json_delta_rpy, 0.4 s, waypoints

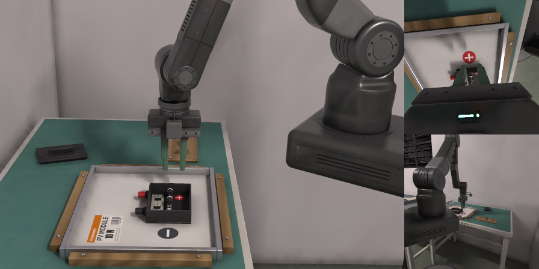R 378 247 799, 0 0 -100, -83 -55 0, 26. Camera -232 1139 1299, 48 -80 -37, -85 -53 3

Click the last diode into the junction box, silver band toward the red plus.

{"arm": {"position": {"x": 79.9, "y": -141.5, "z": -0.1}, "rotation": {"roll": -0.2, "pitch": -0.2, "yaw": 0.0}}}
